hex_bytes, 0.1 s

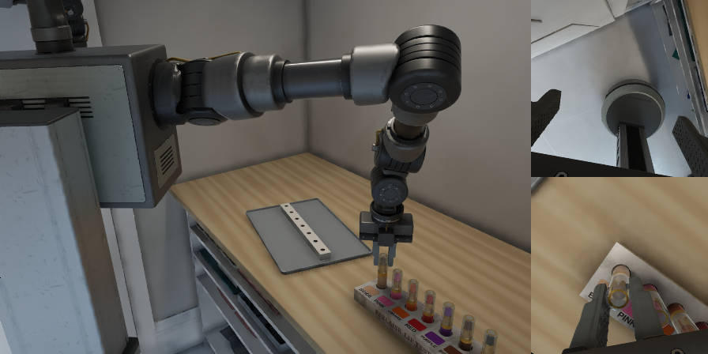R 241 568 859, 4 98 17, 98 0 -21, 20. L -578 240 1363, 0 100 0, 99 0 -11, 110. Camera 675, -2 38 93, 100 5 0

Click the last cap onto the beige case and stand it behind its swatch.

7F680383F800800800FFF800800800800800800000
